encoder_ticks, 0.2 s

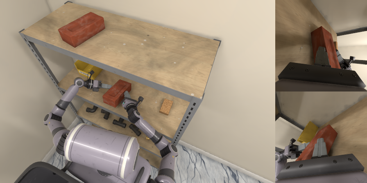R joints 54 -3 -63 95 3 -51 -95, 509 179 1113, 72 67 -18, 44 -63 -64, 0. L joints 29 61 -9 99 106 -64 -160, 513 318 1104, 53 -72 -45, -17 -61 78, 0. Torso joints 422. Camera -19 -184 2004, 52 27 -81, 45 -89 -1
2665,2018,1327,3127,2080,1473,963,0,2381,2740,1947,3174,3252,1314,230,0,422

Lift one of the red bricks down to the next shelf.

2653,1992,1312,3081,2063,1526,972,0,2357,2721,1948,3171,3262,1326,207,0,423
